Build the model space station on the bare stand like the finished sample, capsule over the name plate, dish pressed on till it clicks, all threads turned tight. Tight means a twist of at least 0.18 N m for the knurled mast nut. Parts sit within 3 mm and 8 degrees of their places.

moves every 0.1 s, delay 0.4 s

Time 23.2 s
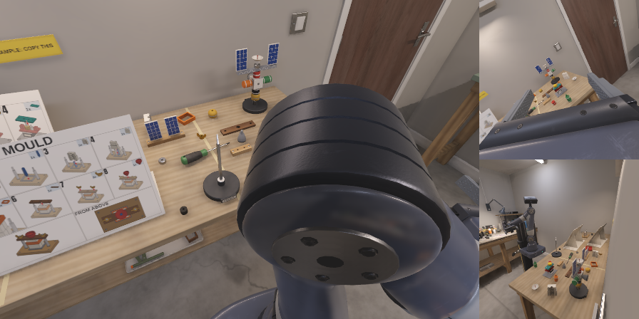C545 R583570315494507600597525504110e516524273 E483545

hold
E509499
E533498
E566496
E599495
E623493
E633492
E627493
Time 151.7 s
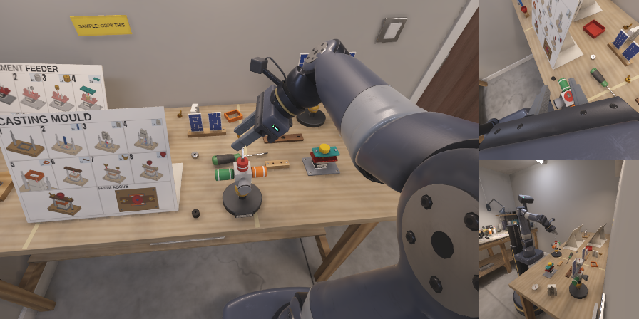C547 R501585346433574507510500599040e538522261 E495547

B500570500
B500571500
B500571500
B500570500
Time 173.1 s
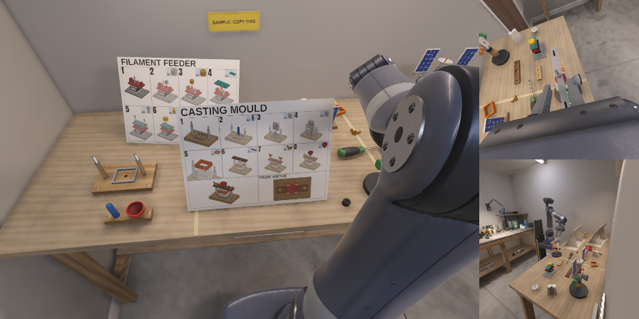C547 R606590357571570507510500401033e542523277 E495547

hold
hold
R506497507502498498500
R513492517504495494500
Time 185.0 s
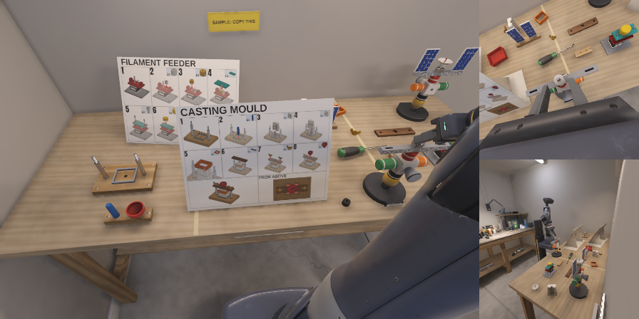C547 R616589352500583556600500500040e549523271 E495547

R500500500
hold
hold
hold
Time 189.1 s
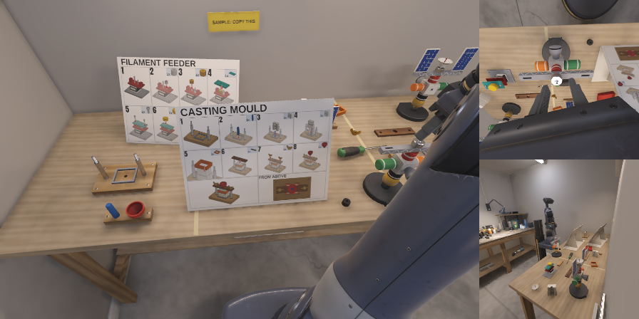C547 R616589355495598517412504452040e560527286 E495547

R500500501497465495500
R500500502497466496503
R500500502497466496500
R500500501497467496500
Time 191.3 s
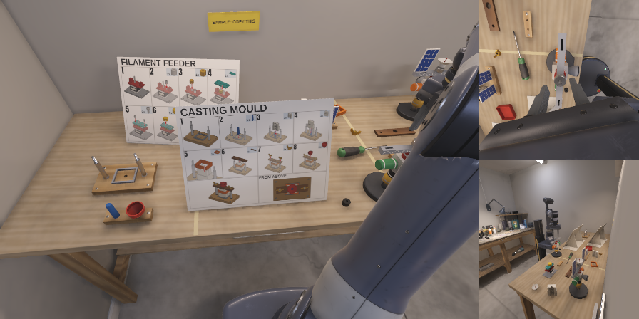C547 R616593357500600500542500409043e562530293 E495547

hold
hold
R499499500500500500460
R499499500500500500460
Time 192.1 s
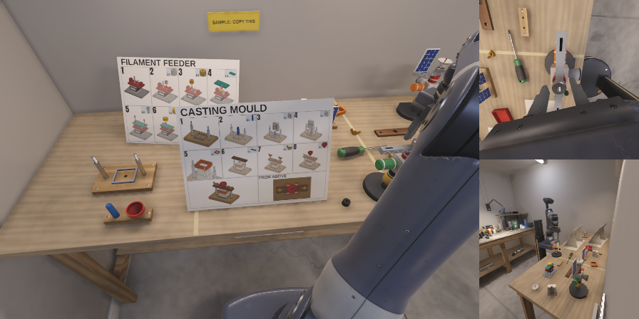C547 R616599357500600500542500409029e563531293 E495547

hold
hold
R500501500
hold
R499502499
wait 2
R499502499500522500500
R500502500500544501500
R500502499501553501500
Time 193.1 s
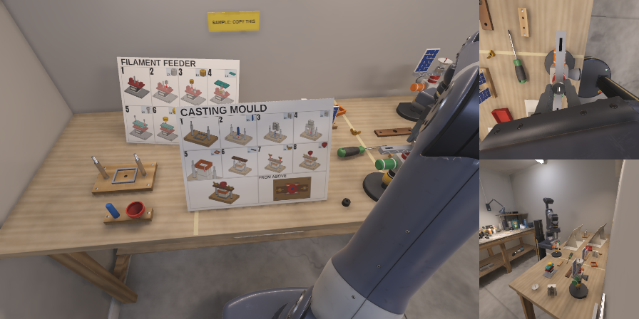C547 R616599357500600500542500409024e563530293 E495547

R500502499501554501500
R500502499501555501500
R499502499500554501500
R499502498500554501500
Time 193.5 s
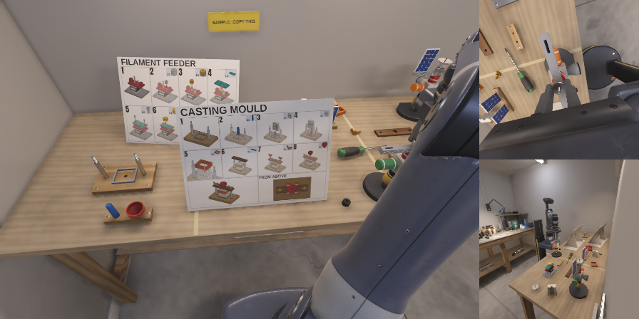C547 R616599357500600500492500400024e563531293 E495547

R499502498501555501500
R499502498501555501500
R499502498500554501500
R499501498500554501500
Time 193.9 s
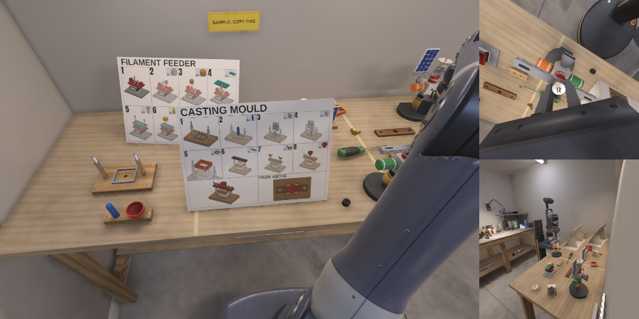C547 R616599357500600500417500444024e563531293 E495547

R498501498500554501500
R498501498501554501500
R498501498501554502500
R498501498501555502500
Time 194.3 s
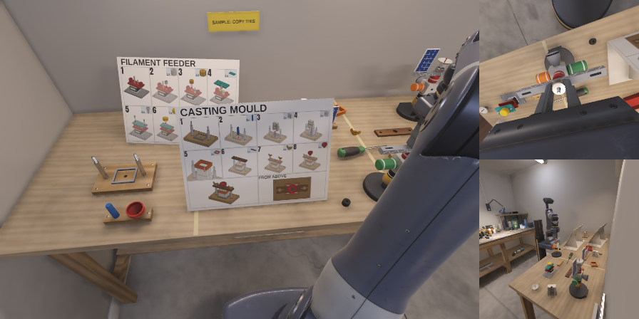C547 R616599357501600500401501512024e563531293 E495547

R498501498500555502500
R497501498500554502500
R497501498501554501500
R497501499501555501500
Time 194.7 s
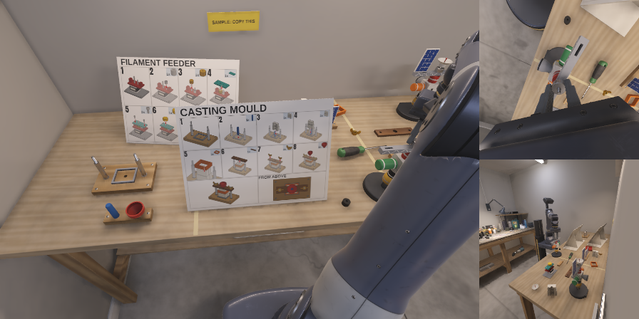C547 R617599357501600500439501580024e562531293 E495547

R498501499501554502500
R498501499501554502500
R497501499501555501500
R497501500501554501500
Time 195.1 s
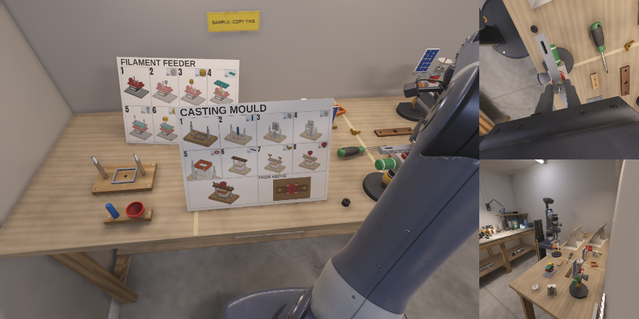C547 R616599357501600499515501599024e562531293 E495547

R498501500501554501500
R498501500501555501500
R498501500501554501500
R498501500501554500500
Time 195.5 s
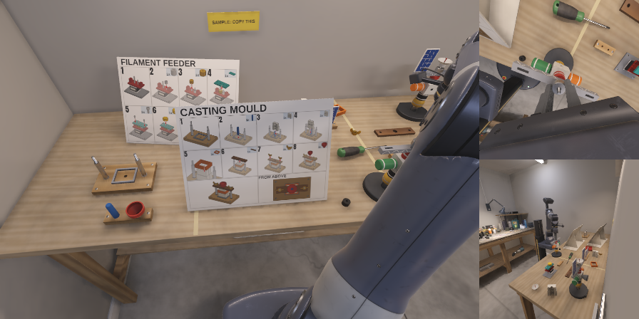C547 R616599357500600499582500558024e563531294 E495547

R498501500501551500500
R498501500501532501500
hold
hold
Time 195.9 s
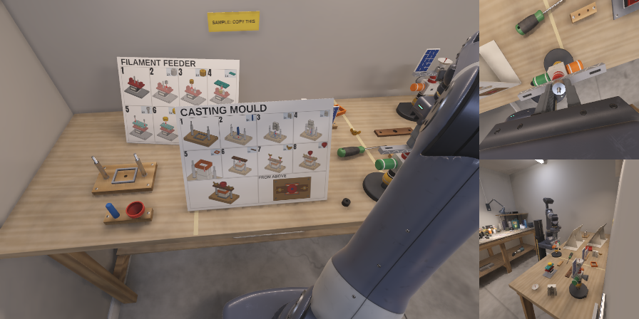C547 R616599357500600499598500481024e563531294 E495547

hold
R499501500500501500511
hold
hold
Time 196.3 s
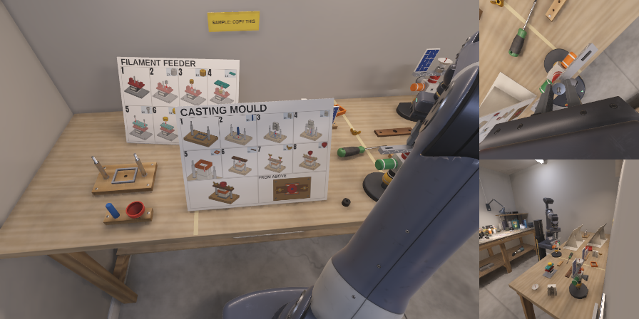C547 R616599357500600500589500455024e563531293 E495547

hold
R500499499501487500500
R500499499500466500500
R500499500500451500500
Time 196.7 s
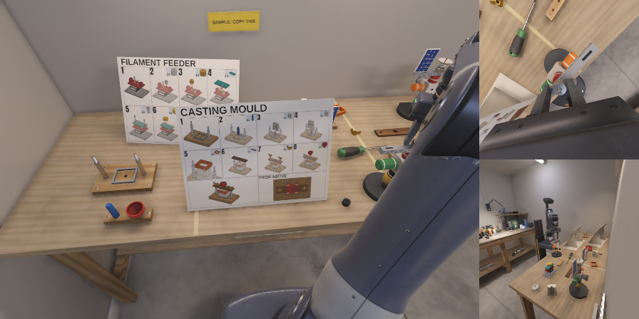C547 R616600357500600499589499454035e563531294 E495547

R499500500500446500500
R499500499500445499500
R500499499500444499500
R500499500500445499500
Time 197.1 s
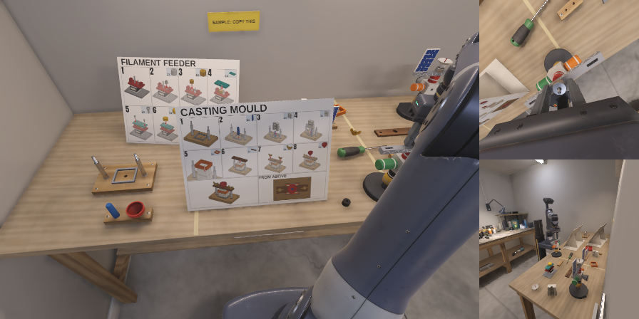C547 R616600357500600500600500496035e563531293 E495547

R500500500499446499500
R500500499499445499500
R500500499500445500500
R500499499500445500500
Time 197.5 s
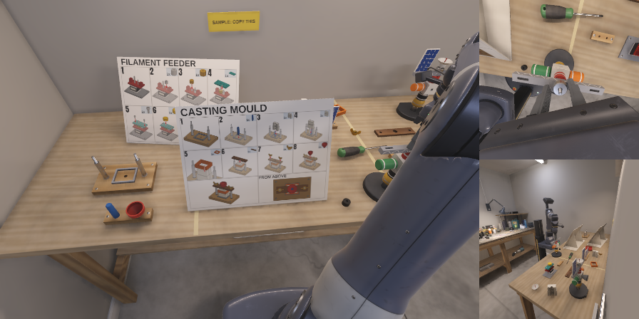C547 R616600357500600500564500577035e563530293 E495547

R499499500500445499500
R499499500499444499500
R500500499499445500500
R500500499500445500500
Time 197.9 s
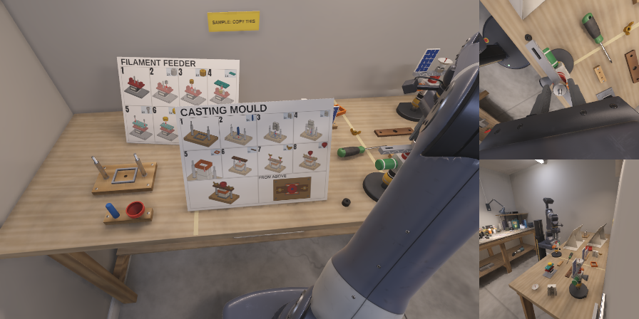C547 R616600357500600500498500600035e563530293 E495547

R500500499500446499500
R500499500500445499500
R500500500499445499500
R500500499499445499500
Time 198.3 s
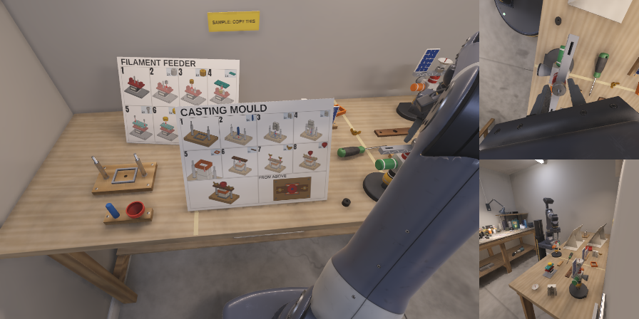C547 R616600357500600500419500558035e563531293 E495547

R499500499500445500500
R499499500500445500500
R500499500500445499500
R500500499500445499500
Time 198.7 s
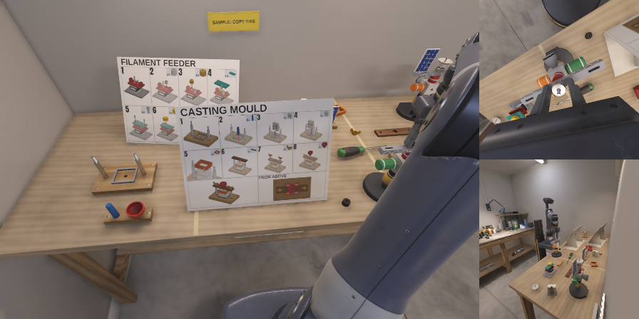C547 R616600357500600500402500479035e563531293 E495547

R500500499499445499500
R500499499499446499500
R499499500500445499500
R499499499500445500500
